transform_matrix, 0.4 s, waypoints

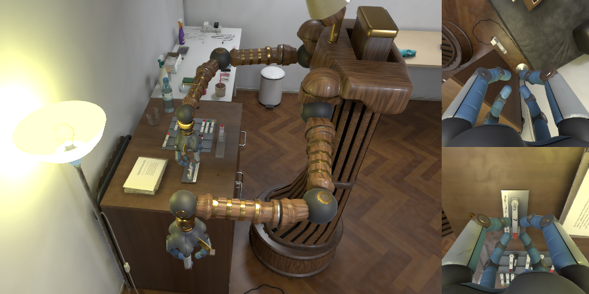R 625 231 930, -1 1 -100, 74 -67 -1, 35, tips 0 -27 179, 27 0 179, 0 28 179, -27 0 179. L 502 780 1018, 0 0 -100, -17 99 0, 33, tips 0 26 179, 26 0 179, 0 -26 178, -27 0 179. Base. Camera 311 1361 2062, 10 -74 -67, -99 -14 0
right matrix: 0.668 0.744 -0.010 0.625 0.745 -0.668 0.007 0.231 -0.002 -0.012 -1.000 0.930; gripper: 0.035; thumb: 0.000 -0.027 0.179; index: 0.027 0.000 0.179; middle: 0.000 0.028 0.179; ring: -0.027 0.000 0.179
left matrix: -0.985 -0.172 -0.004 0.502 -0.172 0.985 -0.002 0.780 0.005 -0.001 -1.000 1.018; gripper: 0.033; thumb: 0.000 0.026 0.179; index: 0.026 0.000 0.179; middle: 0.000 -0.026 0.178; ring: -0.027 0.000 0.179
base: 0.000 0.000 0.000

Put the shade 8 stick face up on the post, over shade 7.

right matrix: 0.674 0.739 -0.011 0.667 0.739 -0.674 0.006 0.184 -0.003 -0.012 -1.000 0.939; gripper: 0.026; thumb: 0.000 -0.022 0.177; index: 0.021 0.000 0.176; middle: 0.000 0.021 0.176; ring: -0.020 0.000 0.176
left matrix: -0.985 -0.172 -0.004 0.502 -0.172 0.985 -0.002 0.780 0.004 -0.001 -1.000 1.018
